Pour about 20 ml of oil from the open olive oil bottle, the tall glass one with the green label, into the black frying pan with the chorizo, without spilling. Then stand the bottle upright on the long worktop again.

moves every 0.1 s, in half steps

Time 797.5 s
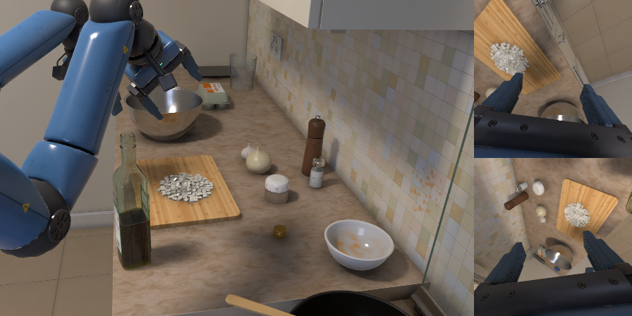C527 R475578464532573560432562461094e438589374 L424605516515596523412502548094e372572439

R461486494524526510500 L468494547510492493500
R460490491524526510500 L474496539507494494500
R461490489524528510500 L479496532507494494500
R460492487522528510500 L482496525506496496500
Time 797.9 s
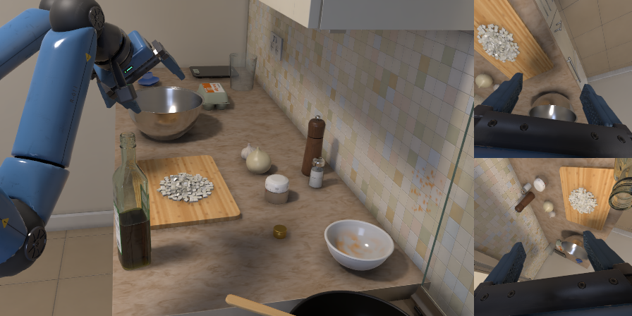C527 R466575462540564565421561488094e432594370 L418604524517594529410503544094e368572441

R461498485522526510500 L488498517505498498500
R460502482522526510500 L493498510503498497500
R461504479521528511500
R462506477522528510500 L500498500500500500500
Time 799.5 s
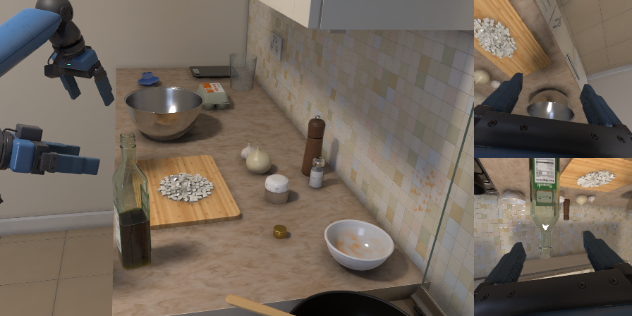C527 R436605441581533549444515582094e414607340 L417604526518593531410504543094e367572442

R489576480524520506500
R494566484521516507500
R499550488515514505500
R500530491509508504500
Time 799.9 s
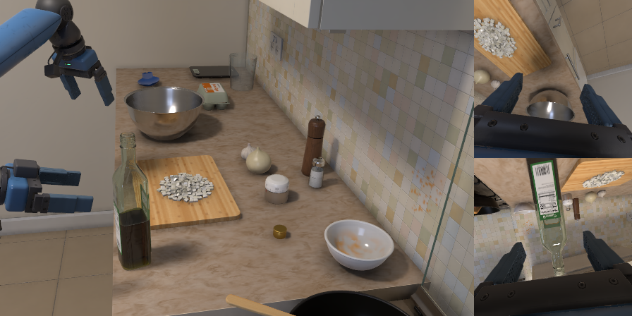C527 R435617438585529544453502588094e414607338 L417604526518593531410504543094e367572442

hold
hold
R502502501500500500500
R507512503
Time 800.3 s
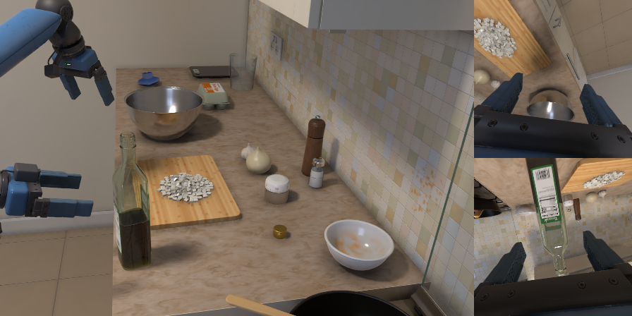C527 R436619438585529544454500589094e414607337 L417604526518593531410504543094e367572442

R516522507
R530538515
R545552522
R556554527
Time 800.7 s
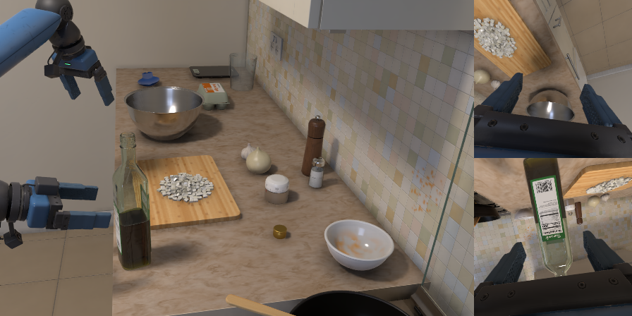C527 R442627441585529544454500589094e415607339 L417604526518593531410504543094e367572442

R561550529
R559544530
R554538526
R545530522500500500500
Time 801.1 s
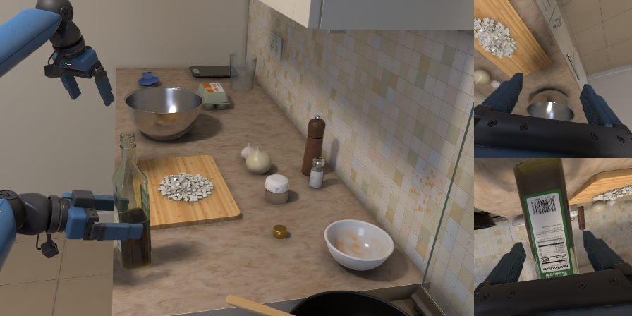C527 R456638448585529544454500589094e417606344 L417604526518593531410504543094e367572442

R534524517
R523514512
R513508506
R505502502
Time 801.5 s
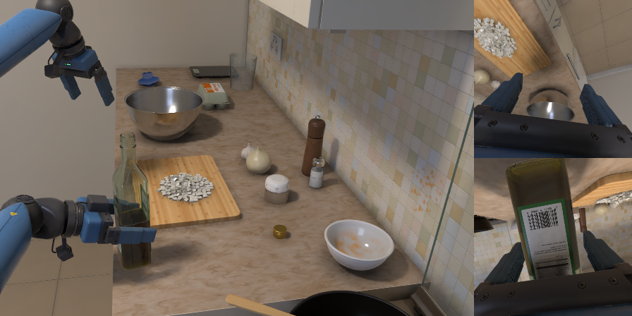C527 R461641451585529544454500589094e418605347 L417604526518593531410504543094e367572442

R502500501
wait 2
R498500499500500500460
R498500499500500500460
R500498500500500500460
hold
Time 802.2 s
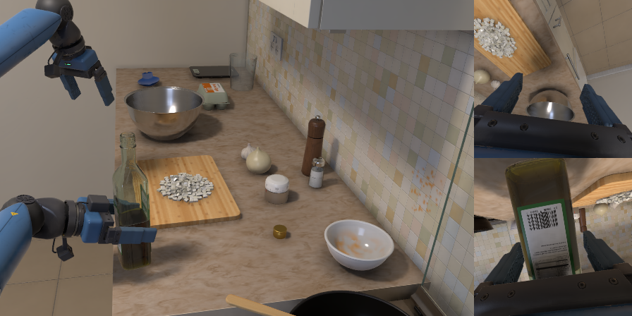C527 R461641451585529544454500589089e418605348 L417604526518593531410504543094e367572442

hold
R500500500500500500460
R500500500500500500460
R500500500500500500490
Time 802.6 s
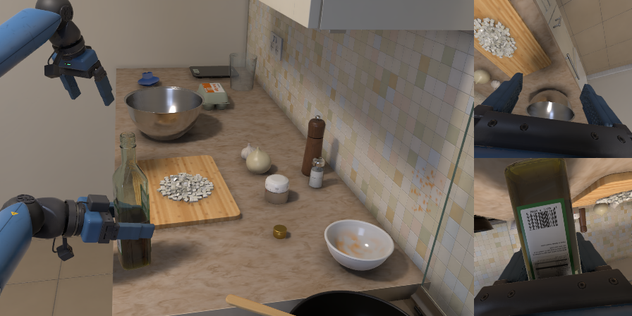C527 R461641451585529544454500589066e418605348 L417604526518593531410504543094e367572442

R500500500500500500490
R500500500500500500490
hold
hold
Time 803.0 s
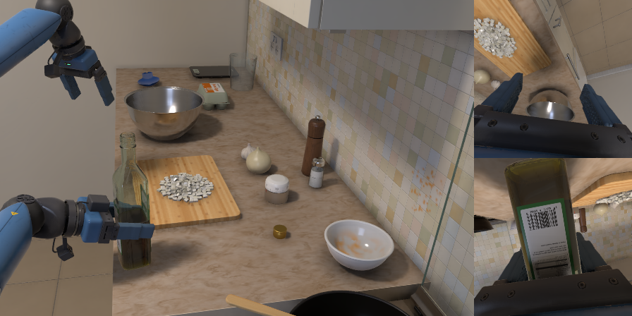C527 R461641451585529544454500589066e418605348 L417604526518593531410504543094e367572442

hold
hold
R500496500
R501488498
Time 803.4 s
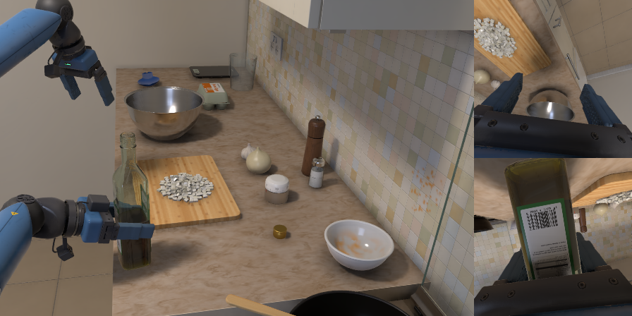C527 R461641451585529544454500589066e418605348 L417604526518593531410504543094e367572442

R503476497501502503500
R507464499505504504500
R516456494509506508500
R527454488514510513500
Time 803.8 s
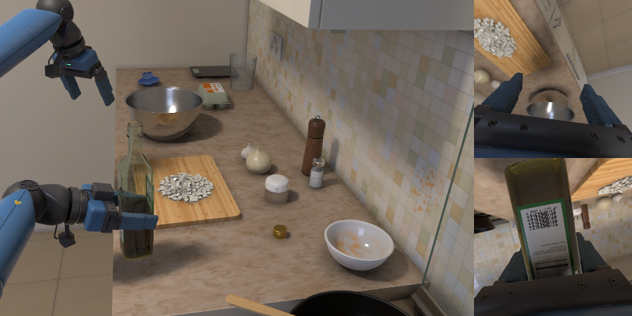C527 R464633450585532542458493590066e419605346 L417604526518593531410504543094e367572442

R546458485519512517500
R559464484524512519500
R567472481526512520500
R570482480524512519500
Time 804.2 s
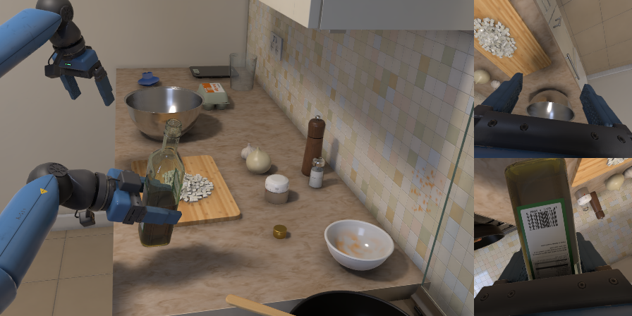C527 R475628447584537540467474591066e422606343 L417604526518593531410504543094e367572442

R572488479524512519500
R572490479527512518500
R572494479527512518500
R572498479527512518500
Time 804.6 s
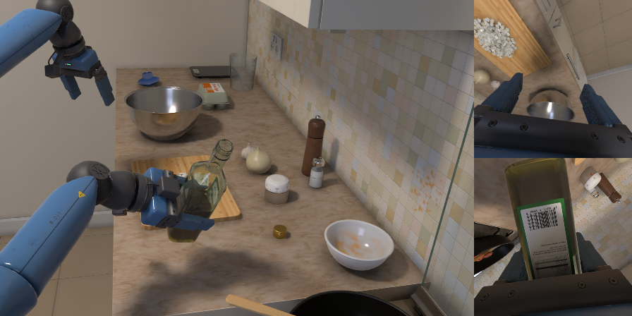C527 R494627442581542541483450585066e425607341 L417604526518593531410504543094e367572442

R572500481528512517500
R572502481528512517500
R572502479528510517500
R574502480528510517500
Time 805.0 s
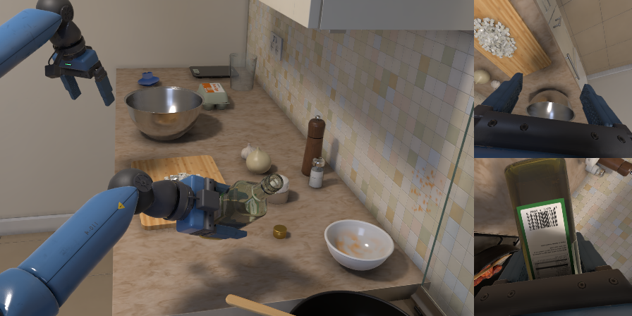C527 R511628438579544543498432573066e430606341 L417604526518593531410504543094e367572442

R572504481528512515500
R572506481530512515500
R572508481531510514500
R569508482529510513500
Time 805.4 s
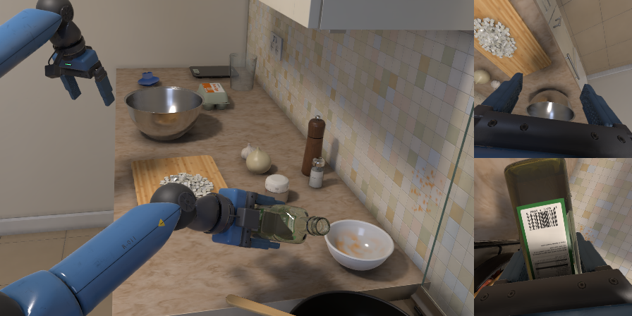C527 R527630435577543547512418555066e435606342 L417604526518593531410504543094e367572442

R564506484529508513500
R557506486529506513500
R549504489527502512500
R539504491524500510500
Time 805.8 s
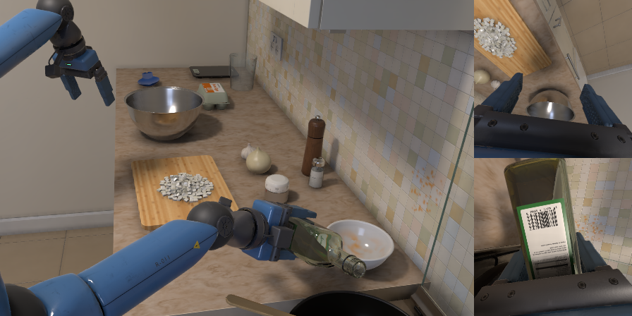C527 R540632432575540553522409536066e441604342 L417604526518593531410504543094e367572442

R530500491521500507500
R523498493517502505500
R515498496513502506500
R507496499511500505500
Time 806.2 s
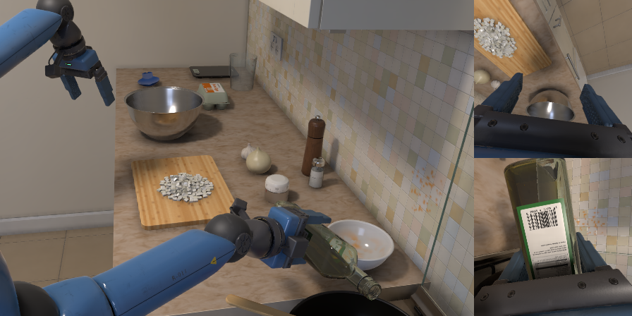C527 R545633431574536557527407525066e444603343 L417604526518593531410504543094e367572442

R503496499507500503500
R498496499504500502500
hold
hold
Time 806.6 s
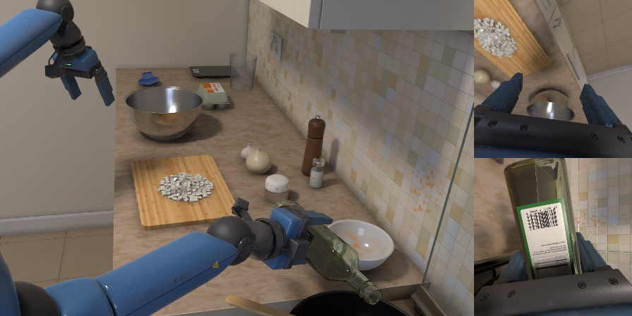C527 R545633431573536558528407522066e444603343 L417604526518593531410504543094e367572442

hold
hold
hold
R497494497
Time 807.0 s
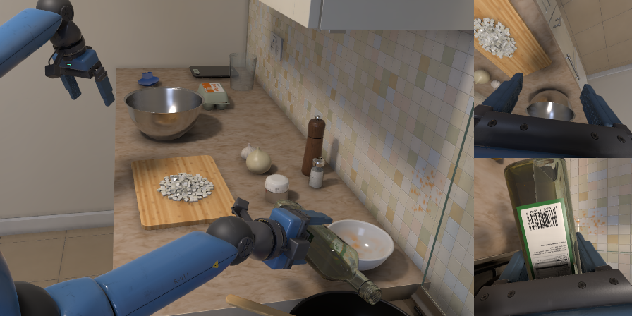C527 R545633431573536558528407522066e444603343 L417604526518593531410504543094e367572442

hold
hold
hold
hold
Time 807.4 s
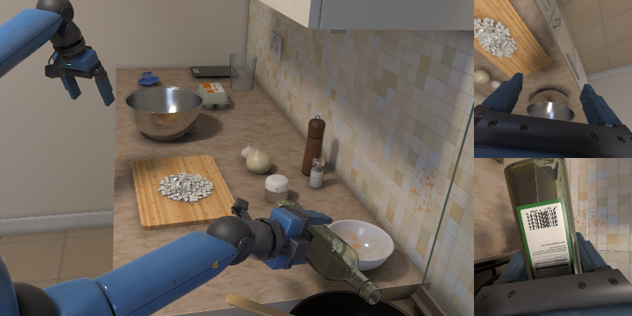C527 R545633431573536558528407522066e444603342 L417604526518593531410504543094e367572442

hold
hold
hold
R498494499502500501500
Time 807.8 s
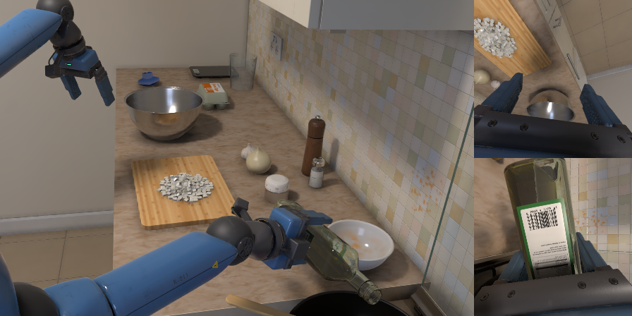C527 R545633431573536558528407522066e444603342 L417604526518593531410504543094e367572442

R498494499505500502500
R498494499507500503500
R498496499505500502500
R498496499506500501500
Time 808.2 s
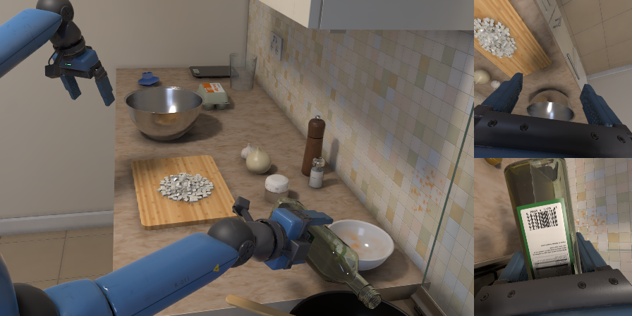C527 R545632431572534560530406517066e444603342 L417604526518593531410504543094e367572442

R496496498506500501500
R496496498505500502500
R498494499505500502500
hold
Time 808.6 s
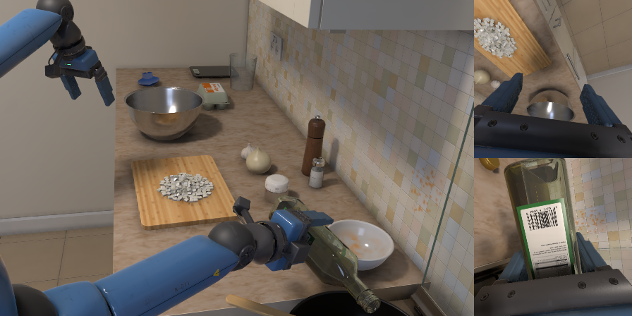C527 R545632431572533562532406513066e444604342 L417604526518593531410504543094e367572442

hold
hold
hold
hold
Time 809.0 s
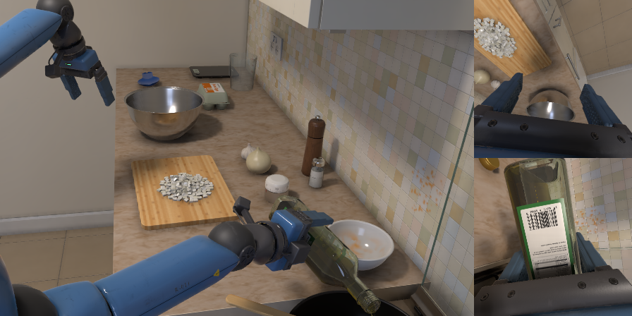C527 R545632431572533562532406513066e444604342 L417604526518593531410504543094e367572442

hold
hold
hold
hold
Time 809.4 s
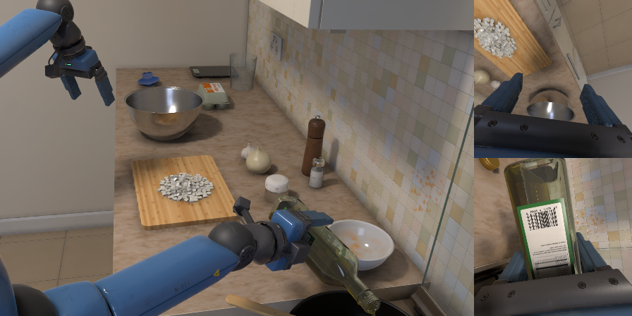C527 R545632431572533562532406513066e444604342 L417604526518593531410504543094e367572442

hold
hold
hold
hold
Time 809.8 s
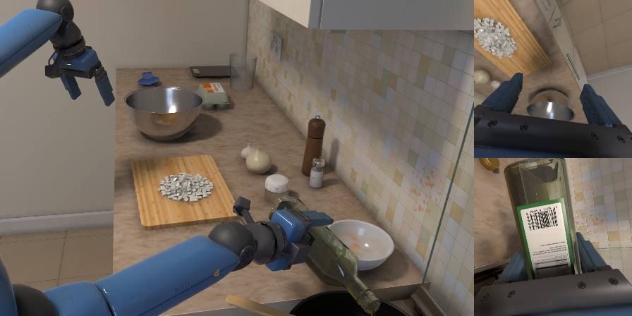C527 R545632431572533562532406513066e444604342 L417604526518593531410504543094e367572442

hold
hold
hold
hold
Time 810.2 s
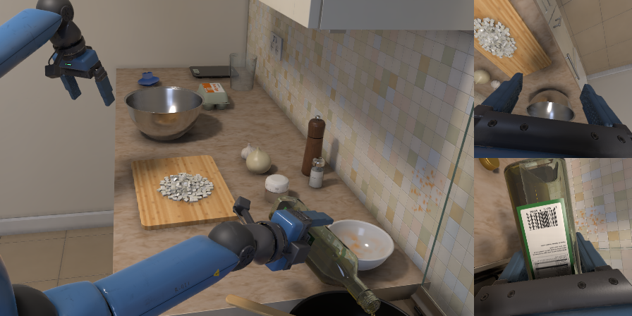C527 R545632431572533562532406513066e444604342 L417604526518593531410504543094e367572442

hold
hold
R498496499496500498500
R499498497491500496500
